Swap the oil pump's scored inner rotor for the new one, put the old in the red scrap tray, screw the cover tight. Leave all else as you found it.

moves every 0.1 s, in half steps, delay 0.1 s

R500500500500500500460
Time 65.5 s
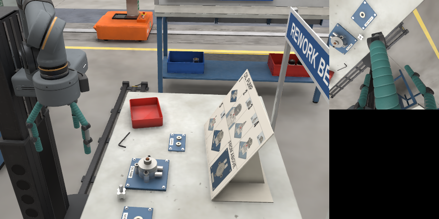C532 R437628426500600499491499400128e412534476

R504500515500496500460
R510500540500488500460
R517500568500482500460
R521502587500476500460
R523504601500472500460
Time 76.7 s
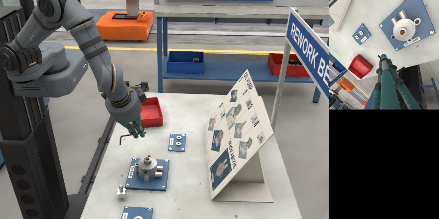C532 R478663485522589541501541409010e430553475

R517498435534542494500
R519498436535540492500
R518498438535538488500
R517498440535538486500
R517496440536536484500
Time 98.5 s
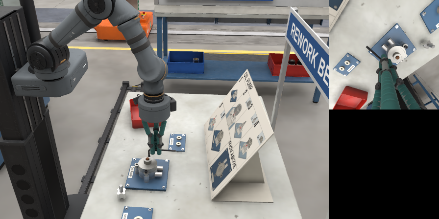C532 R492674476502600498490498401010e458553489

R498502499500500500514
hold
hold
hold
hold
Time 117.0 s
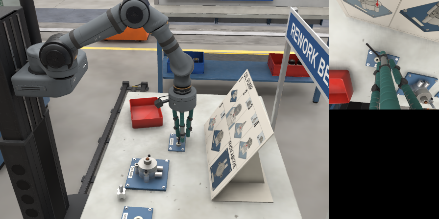C532 R517685514503600502581499442030e477566512

R494450490500504500500e471468491
R482430474499514502500
R464430450501524503500
R447448424501528503500
R436470406498528504500
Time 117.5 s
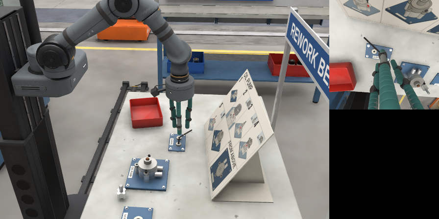C532 R513671508503600502575499434040e468556508

R430488400498528504500
R429498402500530504500
R431500403500530504500
R439500414499524502500
R450502428497520501500
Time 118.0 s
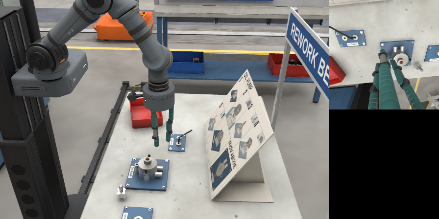C532 R494667482501600501554500416040e455550491

R464510450497516501500
R479522470499510502500
R492522485499506502500
R498514495
R500506500
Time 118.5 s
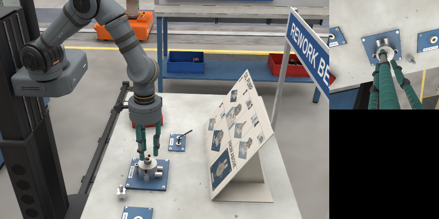C532 R485671469501600500543500410040e450551483

hold
hold
hold
R501512498
R501522498
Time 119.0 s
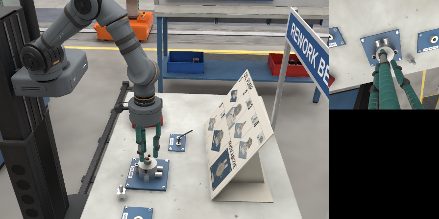C532 R485672469501600500543499410040e451552483

R501524498
R501520498
hold
R500502500500500500500
hold
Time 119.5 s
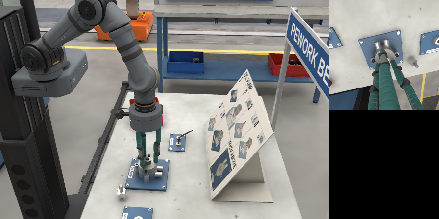C532 R485677469500600500543500410040e453555482

R500500500500500500472
hold
hold
hold
hold
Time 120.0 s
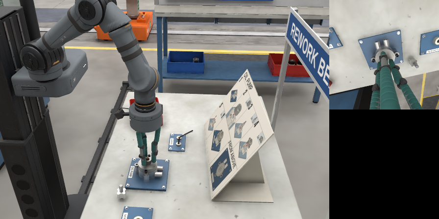C532 R485677469500600500543500410026e454555482

hold
hold
hold
hold
hold
R500494500
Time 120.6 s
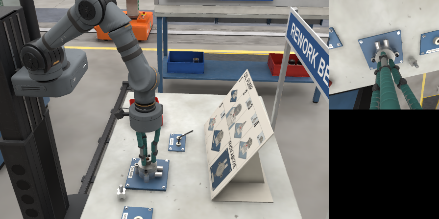C532 R485677469500600500543500410025e453555482

R500486500
R500474500
R501462503
R500450522
R500448547
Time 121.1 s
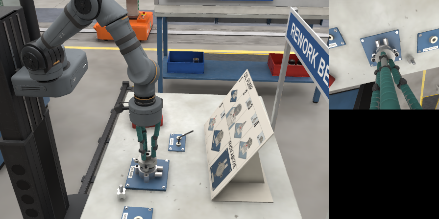C532 R485670469501600500543500409025e451552483

R500468580e490476549
R501494605e504490557
R502514614
R501528611
R500546589
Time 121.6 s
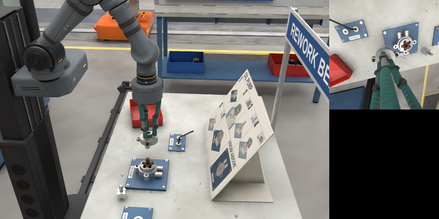C532 R486666494501600499543499410025e450545498

R500560562
R501562531502500501500
R500554509
R500540500
R501530498
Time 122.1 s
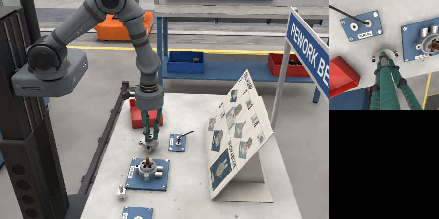C532 R486682506500600500543500410025e461554506

R500522500
R498516499
hold
hold
hold
R500502500500500500515
